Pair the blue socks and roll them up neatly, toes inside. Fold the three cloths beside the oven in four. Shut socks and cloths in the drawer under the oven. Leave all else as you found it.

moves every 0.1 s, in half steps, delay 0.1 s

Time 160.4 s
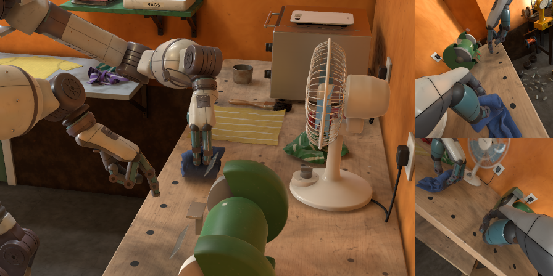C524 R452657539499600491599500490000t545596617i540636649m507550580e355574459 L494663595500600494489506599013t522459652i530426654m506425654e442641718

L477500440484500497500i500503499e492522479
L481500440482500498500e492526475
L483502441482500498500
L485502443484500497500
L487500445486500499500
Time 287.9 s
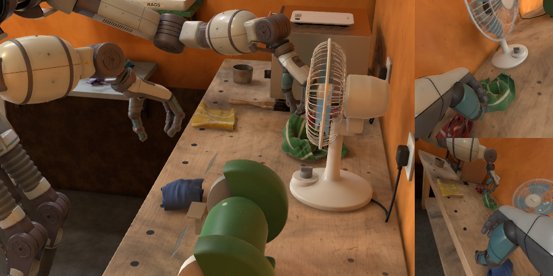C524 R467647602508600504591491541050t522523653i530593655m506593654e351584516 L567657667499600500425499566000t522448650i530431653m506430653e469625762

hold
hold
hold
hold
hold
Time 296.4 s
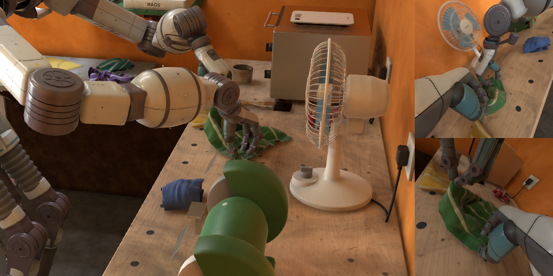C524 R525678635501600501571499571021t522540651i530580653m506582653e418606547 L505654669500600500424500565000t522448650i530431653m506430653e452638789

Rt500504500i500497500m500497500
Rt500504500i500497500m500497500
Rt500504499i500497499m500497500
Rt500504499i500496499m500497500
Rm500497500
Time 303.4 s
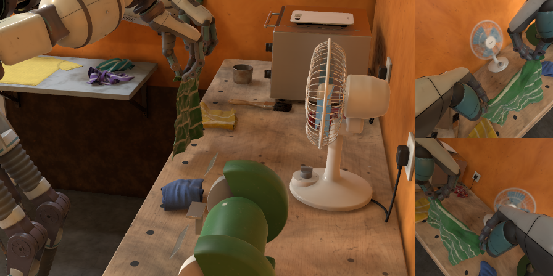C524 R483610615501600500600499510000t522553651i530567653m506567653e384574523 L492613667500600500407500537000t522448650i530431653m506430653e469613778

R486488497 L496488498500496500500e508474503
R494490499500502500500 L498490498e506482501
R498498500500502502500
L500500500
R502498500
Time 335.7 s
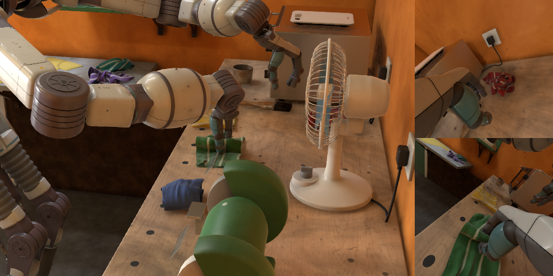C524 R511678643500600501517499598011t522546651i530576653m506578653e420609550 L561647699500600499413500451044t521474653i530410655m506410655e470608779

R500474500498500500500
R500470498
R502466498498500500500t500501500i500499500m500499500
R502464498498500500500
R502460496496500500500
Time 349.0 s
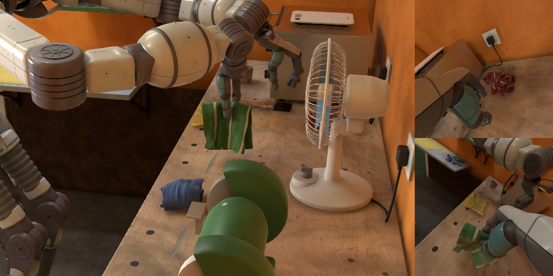C524 R514645633499600493519507598000t522551651i530571654m506570654e422591547 L561647699500600499413500451044t521474653i530410655m506410655e470607780

R486504523
R486502521
R484502521
R482504520
R479504518502500500500
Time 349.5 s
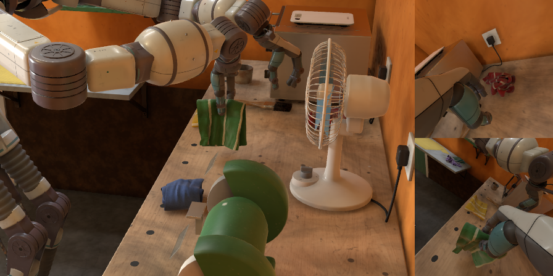C524 R509646639499600493519507598000t522551651i530571654m506570654e422592547 L561647699500600499413500451044t521474653i530410655m506410655e470608780

R475506512504498500500
R471512509508498499500
R468516507508500499500
R468520507508500499500
R476522502508500499500
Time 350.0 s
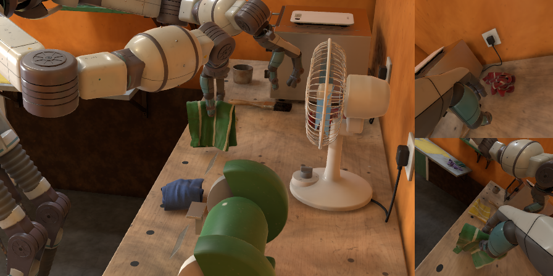C524 R502649642500600499519501598000t522551651i530571654m506570654e417596543 L561647699500600499413500451044t521474653i530410655m506410655e470608780

R483522493510502499500e475512484
R486522481510500499500
R487522469508500497500
R487524463508500499500
R491522465510500499500
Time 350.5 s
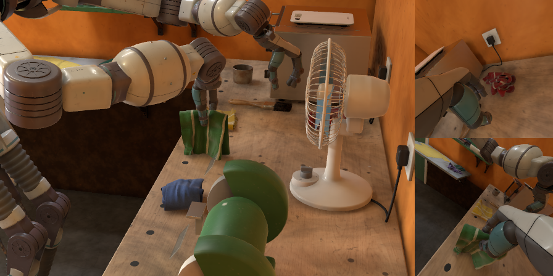C524 R498655637501600507519493598000t522551651i530571654m506570654e408600538 L561648699500600499413499451044t521474653i530410655m506410655e470608780

R493522466508500499500
R493522466508500497500
R493522466508500497500
R495522468508500499500
R495522468508500499500e475508488
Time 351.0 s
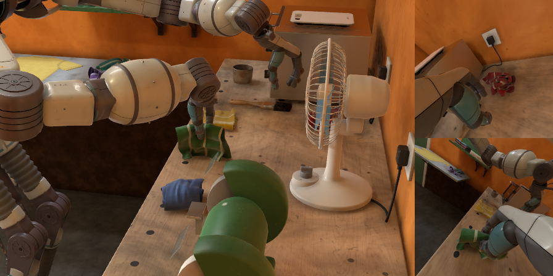C524 R496661628503599515519485597000t522551651i530571654m506570654e400605534 L561647699500600499413500451044t521474653i530410655m506410655e470608780

R493522468508500499500
R493522470508500499500
R496520472506500499500
R496522474506500497500
R496520474506500497500
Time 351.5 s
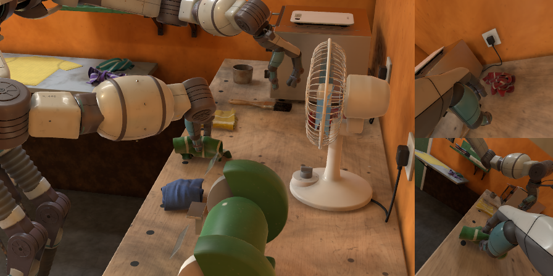C524 R495667620504598521518478596000t522551651i530571654m506570654e393608532 L561647699500600499413500451044t521474653i530410655m506410655e470608780

R494520476506500499500
R496518476506500499500
R496518478506500499500
R496516482506500499500
R497516484504500500500
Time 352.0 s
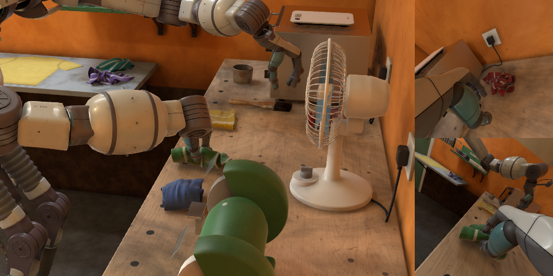C524 R494672614505596527518472594000t522551651i530571654m506570654e389611531 L561647699500600499413500451044t521474653i530410655m506410655e470608780

R497516484504500500500
R497514486504500498500e492502497
R497512488504500498500
R499506492
hold
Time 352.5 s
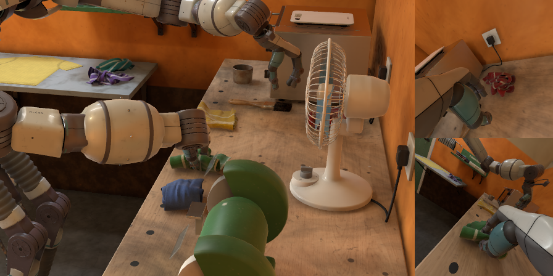C524 R493675611506595530518469593000t522551651i530571654m506570654e387613530 L561647699500600499413500451044t521474653i530410655m506410655e470608780

hold
hold
R500498498t500504499i499495499
R500498496
R499498494t500501500i500497499m500501500
R499498494t500497501i500500499m500502501
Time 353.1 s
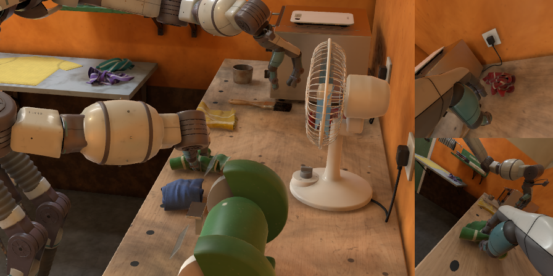C524 R493675610506595530518469593000t522550652i530570654m505571654e387612530 L561647699500600499413500451044t521474653i530410655m506410655e470608780

R499498494t500490501i500506500m500506501
R497498494t500493501i500503501m500502501
Rt500493501i500505501m500504500
R500500496t500497500i500502500m500501500
R500500496t500495500i500505500m500505500
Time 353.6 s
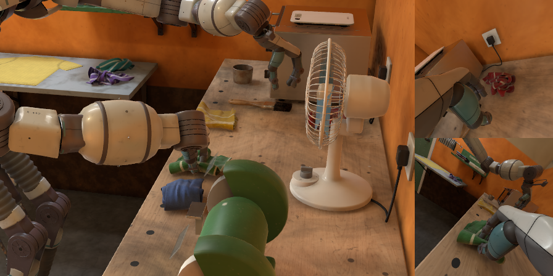C524 R493674609506595530518469593015t521540653i530576655m505576655e386612530 L561647699500600499413500451044t521474653i530410655m506410655e470608780

R499498494t500499500i500501500m500501500
R499498494t500497500i500503500m500503500
R500498496i500501500
R498498496t500495500i500505500m500505500
R498498496t500499500i500501500m500501500
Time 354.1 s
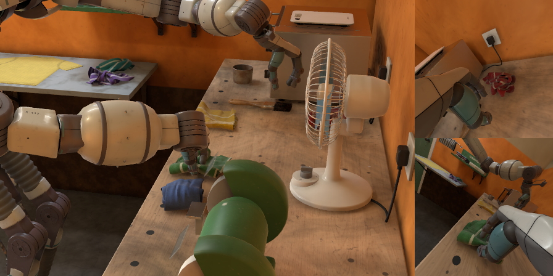C524 R492674608506595530518469593024t521536653i530580655m505580655e385612529 L561647699500600499413500451044t521474653i530410655m506410655e470608780

R500500496t500496500i500504500m500504500
R500500496t500499500i500501500m500501500
R499498494t500495500i500505500m500505500
R499498494t500499500i500501500m500501500
R498498496t500496500i500504500m500504500
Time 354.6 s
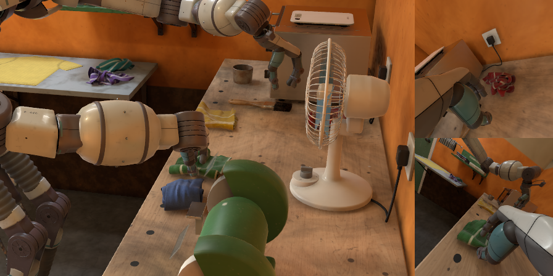C524 R492674606506595530518469593033t521532653i530585655m505585655e385612529 L561647699500600499413500451044t521474653i530410655m506410655e470608780

R498498496t500494500i500506500m500506500
R500488498498504502500t500490500i500509500m500509500
R502476500494508503500t500491500i500508500m500508500
R504464502492512503500
R504458502490514503500e497464488
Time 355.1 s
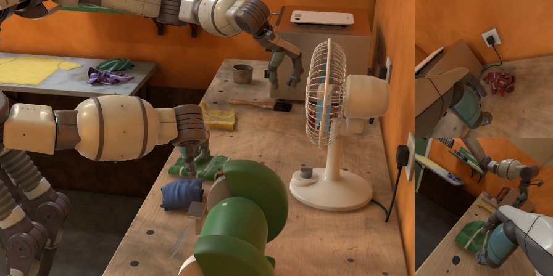C524 R493669606506596527523473593053t521521653i530595655m505595655e384609528 L561647699500600499413500451044t521474653i530410655m506410655e470608780

R506456503488514503500
R510454505488514503500
R510464505490512503500
R512472503494508501500
R506486501496504500500
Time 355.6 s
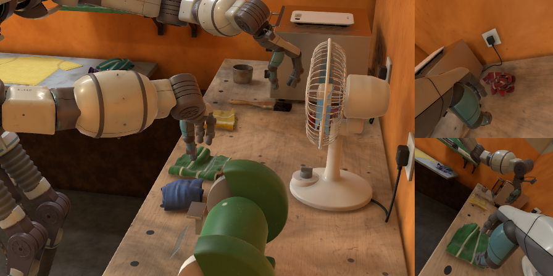C524 R495658606506598517535482592054t521520653i530595655m505595655e385601526 L561647699500600499413500451044t521474653i530410655m506410655e470608780

R502496500
hold
hold
R500498504500504500500
R501498506500510502500
R503496508500514502500
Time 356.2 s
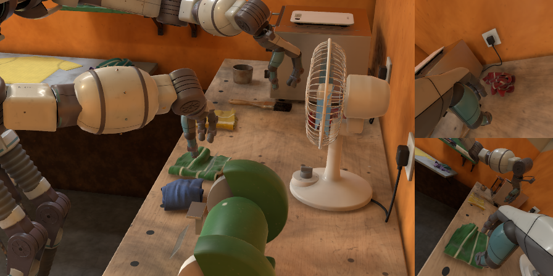C524 R495658607506599516537483591054t521520653i530595655m505595655e385600526 L561647699500600499413500451044t521474653i530410655m506410655e470608780

R503496510500514500500
R503496512500516500500
R503498512498520502500
R503496516498520502500e498484496
R503496516498522502500
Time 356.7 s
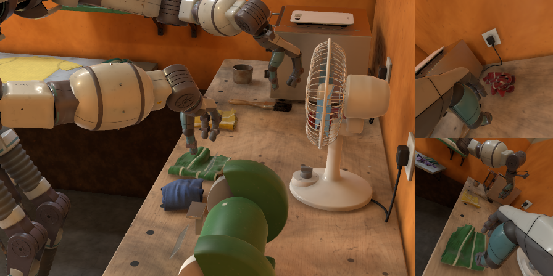C524 R496657610507599514552484584054t521520653i530595655m505595655e384598525 L561647699500600499413500451044t521474653i530410655m506410655e470608780

R503498516498524502500
R503500516498526502500
R504500518498526502500
R504500520498526502500
R504500520498528502500
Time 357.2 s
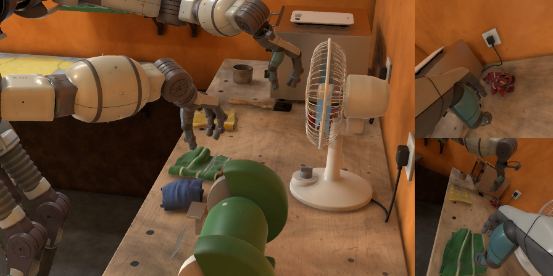C524 R497657614507599511570487570054t521520653i530595655m505595655e384596525 L561647699500600499413500451044t521474653i530410655m506410655e470608780

R504500522498530502500
R504502522498532504500e514498505
R506504522498532504500
R506506522498532502500
R506506520498532502500
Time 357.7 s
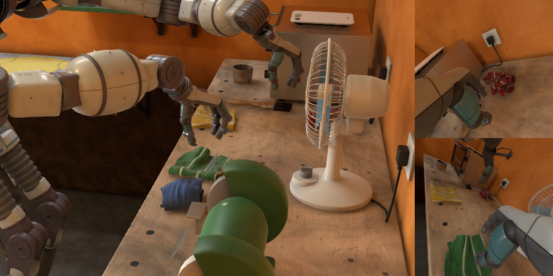C524 R499657620506600507588491547054t521520653i530595655m505595655e388597527 L561647699500600499413500451044t521474653i530410655m506410655e470608780

R504508522498532502500
R506508520498532502500
R506510520496532504500
R506512520496530504500
R504512518498530502500e534514521
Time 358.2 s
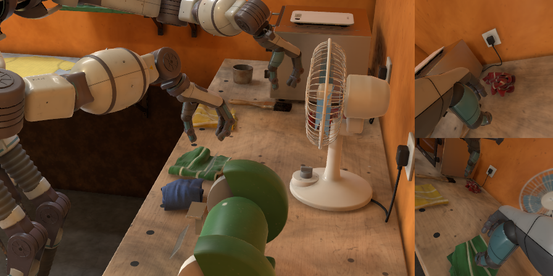C524 R500659625505600504598494518054t521520653i530595655m505595655e396603531 L561647699500600500413500451044t521474653i530410655m506410655e470608780

R503514516498530502500
R503514514496530502500
R503514512496528504500
R503514512498526504500
R503516510498526502500
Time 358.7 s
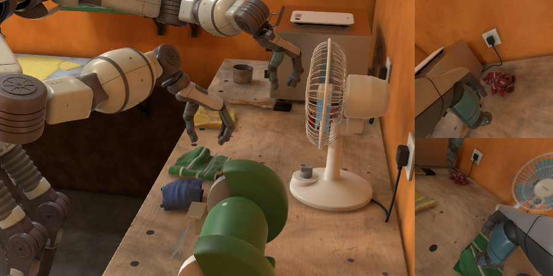C524 R501663629503600502600497491054t521520653i530595655m505595655e404607537 L561647699500600499413500451044t521474653i530410655m506410655e470608780

R503516508496524502500
R501514508496522502500
R501514506498518502500
R500514504498512502500
R502512500e509500507
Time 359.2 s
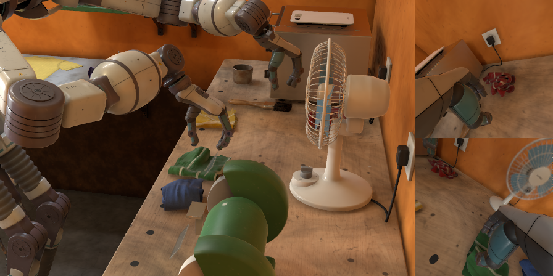C524 R501667631501600500596499471054t521520653i530595655m505595655e409612543 L561647699500600499413500451044t521474653i530410655m506410655e470608780

R500510500
R500508502500500500500
R498510502
R500514500
R500518500
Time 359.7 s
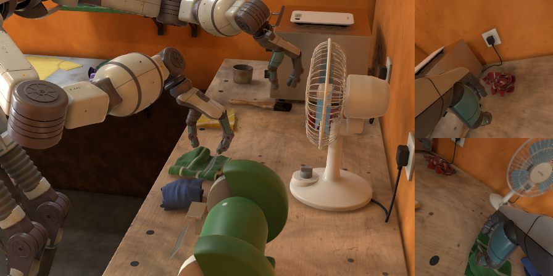C524 R501670631501600500595499469054t521520653i530595655m505595655e410612543 L561647699500600499413500451044t521474653i530410655m506410655e470608780

R500522500
R500524500
R500524500
R500520500
hold
